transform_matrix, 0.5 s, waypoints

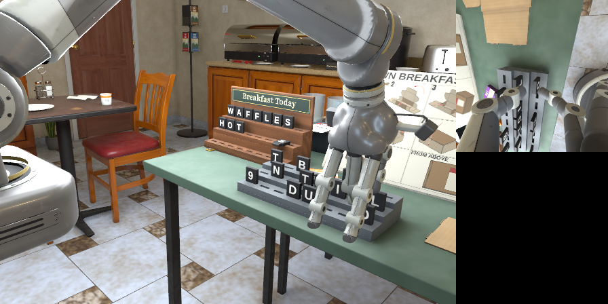R 547 -361 87, 32 -2 -95, -95 5 -32, 22, tips 0 -24 176, 30 123 159, 0 22 178, -30 124 157. Base. Camera -73 -571 340, 72 63 -29, 66 -75 1
matrix: -0.057 -0.946 0.320 0.547 -0.998 0.053 -0.023 -0.361 0.005 -0.321 -0.947 0.087; gripper: 0.022; thumb: 0.000 -0.024 0.176; index: 0.030 0.123 0.159; middle: 0.000 0.022 0.178; ring: -0.030 0.124 0.157
base: 0.000 0.000 0.000

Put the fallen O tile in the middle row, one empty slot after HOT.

matrix: -0.058 -0.946 0.320 0.546 -0.998 0.053 -0.024 -0.361 0.005 -0.321 -0.947 0.063; gripper: 0.008; thumb: 0.000 -0.016 0.176; index: 0.030 0.124 0.157; middle: 0.000 0.012 0.178
base: 0.000 0.000 -0.001
